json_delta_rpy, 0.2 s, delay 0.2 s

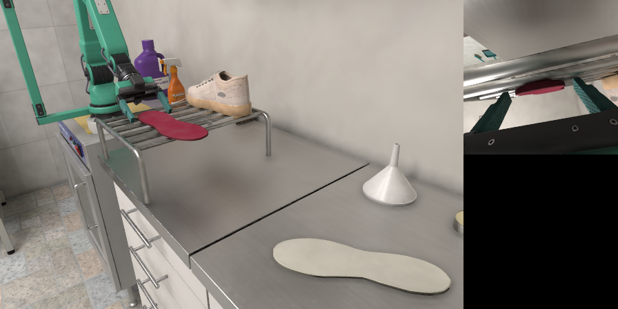R 450 0 151, 84 0 -54, 0 100 0, 102. Camera 1320 -330 426, -75 52 -42, 59 81 -5

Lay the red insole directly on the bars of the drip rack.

{"arm": {"position": {"x": -0.2, "y": 0.1, "z": -2.0}}}
